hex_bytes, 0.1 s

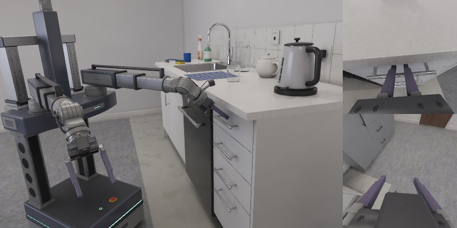R -224 382 620, 40 70 -59, -87 8 -49, 80. L 224 368 1136, 75 65 16, 21 0 -98, 20. Camera 428, -2 29 96, 100 6 0

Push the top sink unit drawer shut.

80080180080080080000081E802821800800800C06
